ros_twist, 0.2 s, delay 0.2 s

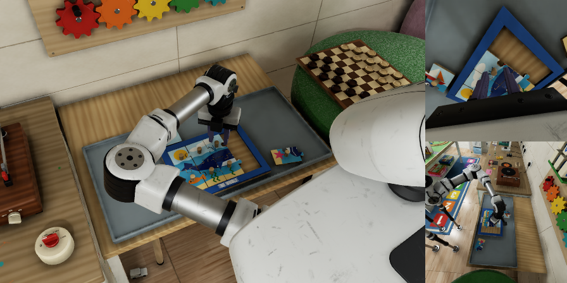R 688 -111 780, -1 0 -100, -73 -68 1, 32. Base. Camera 94 321 1635, 53 -37 -76, -55 -83 2

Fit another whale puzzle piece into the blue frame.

twist: {linear: {x: -0.141, y: -0.164, z: -0.001}, angular: {x: 0.00, y: -0.01, z: -1.15}}
gripper: {position: 0.032}
cmd_vel: {linear: {x: 0.000, y: 0.000}, angular: {z: 0.00}}
